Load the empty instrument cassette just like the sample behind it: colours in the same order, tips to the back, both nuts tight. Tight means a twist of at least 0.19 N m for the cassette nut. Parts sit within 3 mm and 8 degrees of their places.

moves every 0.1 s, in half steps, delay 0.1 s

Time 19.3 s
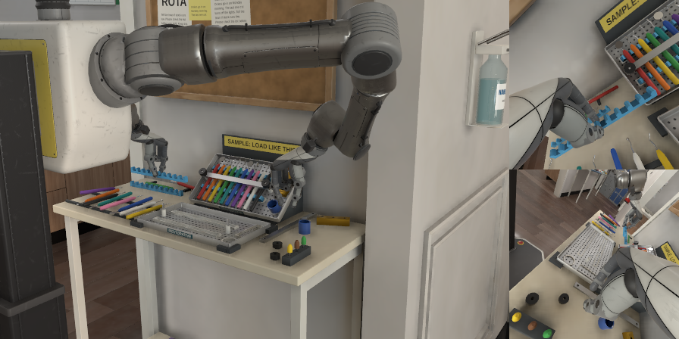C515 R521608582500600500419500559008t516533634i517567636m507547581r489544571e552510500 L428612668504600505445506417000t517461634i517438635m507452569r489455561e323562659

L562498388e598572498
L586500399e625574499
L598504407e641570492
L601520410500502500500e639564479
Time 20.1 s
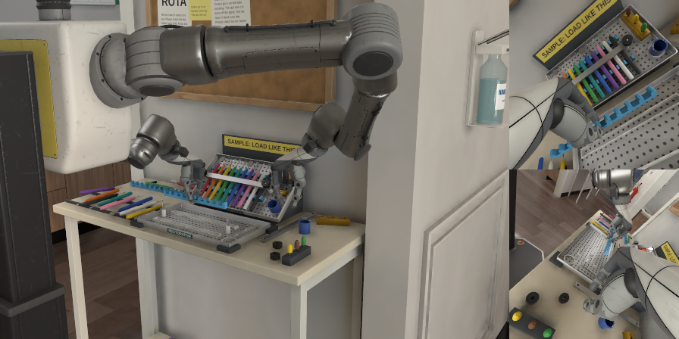C515 R522608582499600500419500559008t516533634i517567636m507547581r489544571e552510500 L462624632502600504443505418000t517461634i517438635m507451568r489454561e368588649

L522536478
L507514492
hold
hold
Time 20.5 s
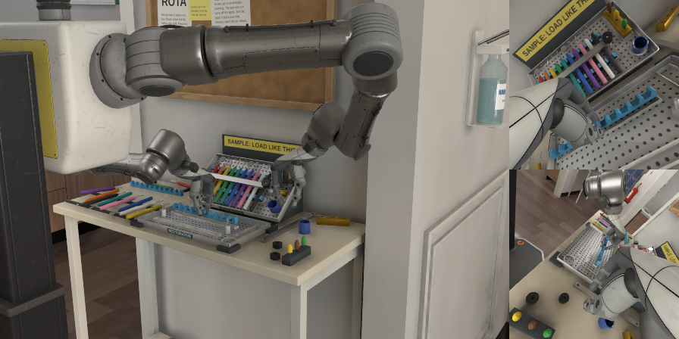C515 R522608582499600500419500559008t516533634i517567636m507547581r489544571e552510500 L466629629503600504443505418000t517461634i517438635m507451568r489454561e371591646

hold
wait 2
L496500501
hold
hold
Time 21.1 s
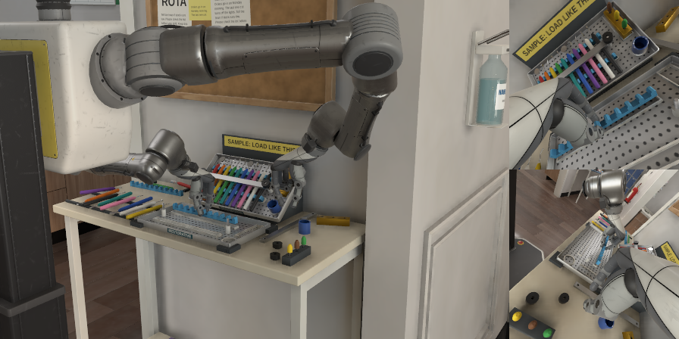C515 R522608582499600500419500559008t516533634i517567636m507547581r489544571e552510500 L466629629503600504443505418000t517461634i517438635m507451568r489454561e371591646

hold
L496502499
L496506499502502501500
L496508499
L496508499
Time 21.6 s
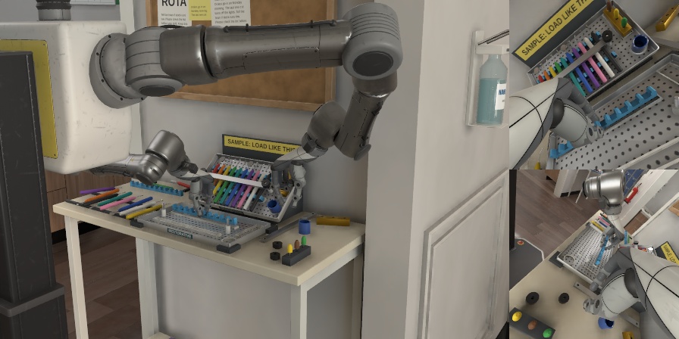C515 R522608582499600500419500559008t516533634i517567636m507547581r489544571e552510500 L465629629503600504442505418000t517461634i517438635m507451568r489454561e371591646

L496510499
L496508499
L496504499
hold
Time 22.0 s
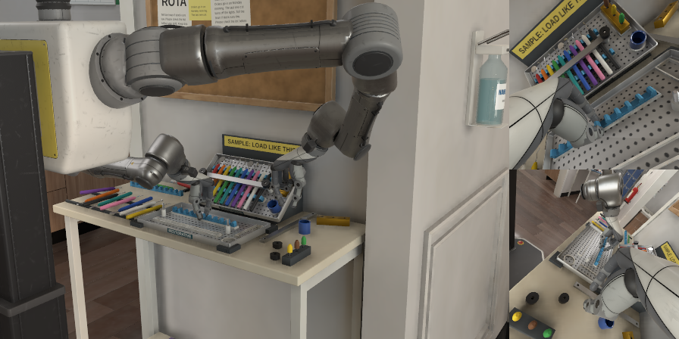C515 R522608582499600500419500559008t516533634i517567636m507547581r489544571e552510500 L465632629503600505442506419000t517461634i517438635m507451568r489454561e370591646

hold
Lt501495499i501505499
Lt500501500i500501500
Li500499500
L497500501
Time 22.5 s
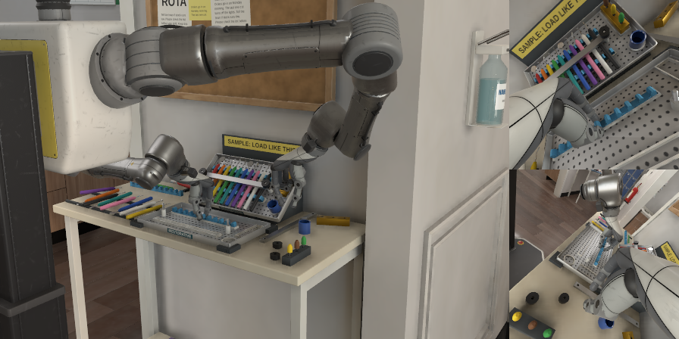C515 R522608582499600500419500559008t516533634i517567636m507547581r489544571e552510500 L465632628503600505442506419001t517462634i517438636m507451568r489454561e370591646

Lt500501500i500499500
Li500499500
Lt499505500i499495500m500500501r500500501
Lt499507500i499492500m500499504r500502505
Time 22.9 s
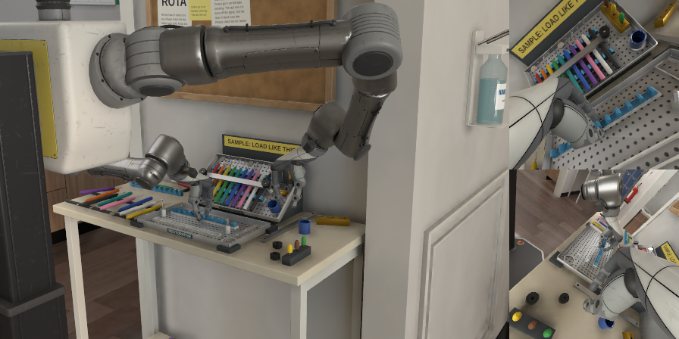C515 R522608582499600500419500559008t516533634i517567636m507547581r489544571e552510500 L465632629503600505442506419004t516464634i517436635m507451568r489454561e370591646

Lt499507500i499494500m500501507r500501506
Lt500502500m500504506r500501506
Lm500502505r500501505
Lm500501504r500501504
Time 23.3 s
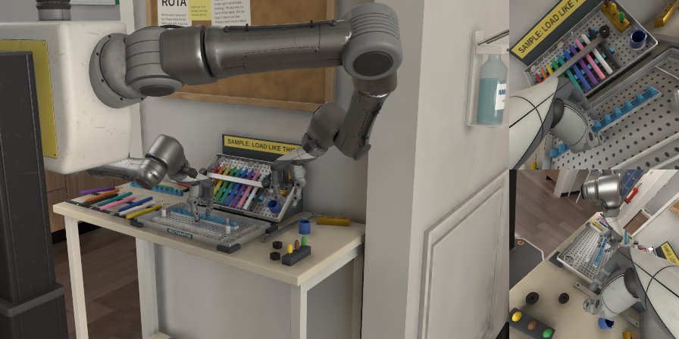C515 R522608582499600500419500559008t516533634i517567636m507547581r489544571e552510500 L465632629503600505442506419012t515470634i516429635m507454575r489456567e370591646

L498492499
L498482499m500500502
L496468501m500499502r500500501
L494454506e505482517
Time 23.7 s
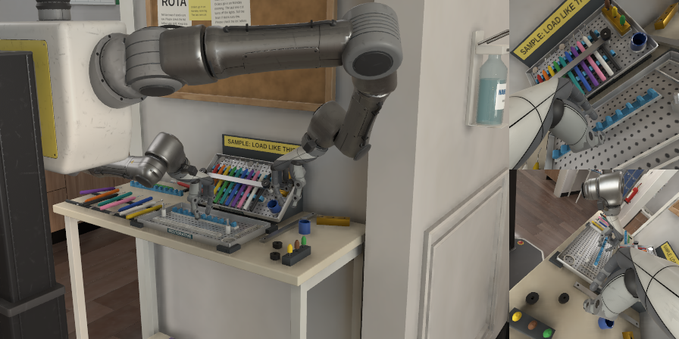C515 R522608582499600500419500559008t516533634i517567636m507547581r489544571e552510500 L465630629503600505442506419012t515469634i516429635m507454579r489457571e370591646

L483454526e489474526
L467472552e461470533
L450490578e431466535
L437498596e411458537
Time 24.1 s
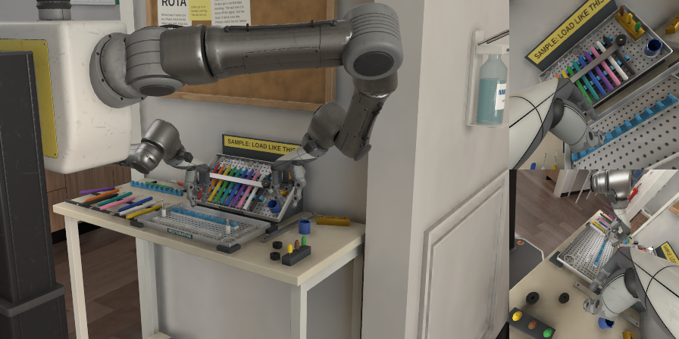C515 R522608582499600500419500559008t516533634i517567636m507547581r489544571e552510500 L461623636503600505442506419012t515469634i516429635m507453580r489457571e367587650

L430498609500498500500e401448535
L429498613e401444529
L429498613e405440524
L429498611e413440518
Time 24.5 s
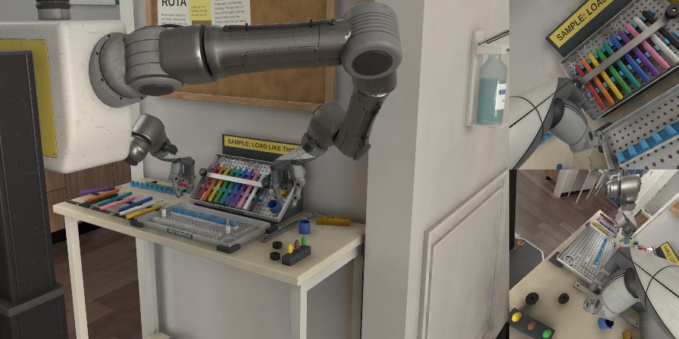C515 R521608582499600500419500559008t516533634i517567636m507547581r489544571e552510500 L447623658502600505443505418012t515469634i516429635m507453580r489457571e347577657

L429498611501498498500e419438514
L429498611
L429498611
L431498612
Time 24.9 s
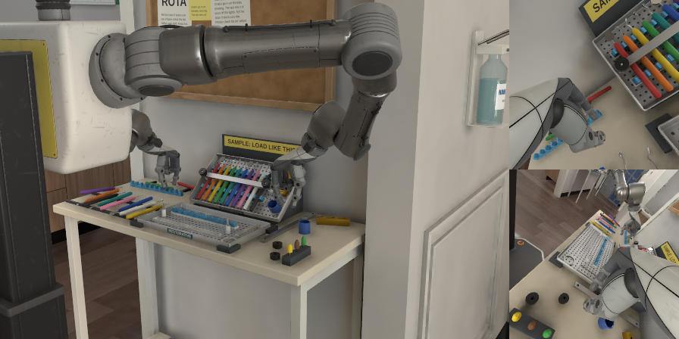C515 R521608582499600500419500559008t516533634i517567636m507547581r489544571e552510500 L433623682503600504443505418012t515469634i516429635m507453580r489457571e330564661

L434500604e459450503
L440502591500498500500
L455508567
L474516538
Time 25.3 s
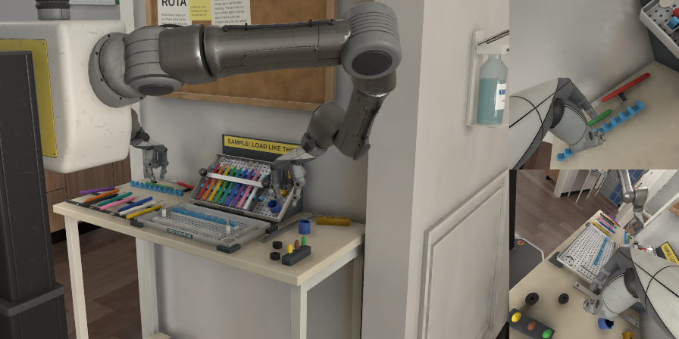C515 R521608582500600500419500559008t516533634i517567636m507547581r489544571e552510500 L421623703502600504444505418012t515469634i516429635m507453580r489457571e320554661

L488516517
L496510505
hold
hold
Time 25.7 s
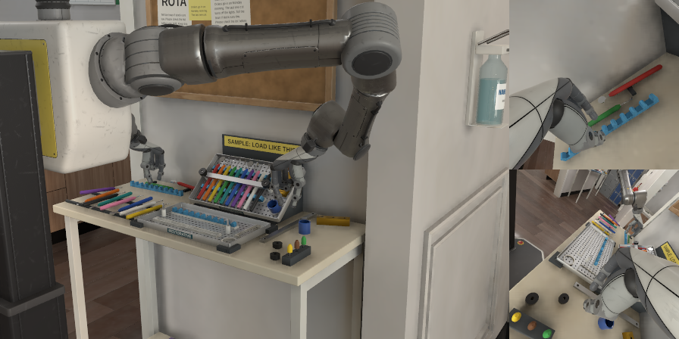C515 R521608582500600500419500559008t516533634i517567636m507547581r489544571e552510500 L418626706503600504444505417012t515469634i516429635m507453580r489457571e319554660

hold
hold
hold
L501496496
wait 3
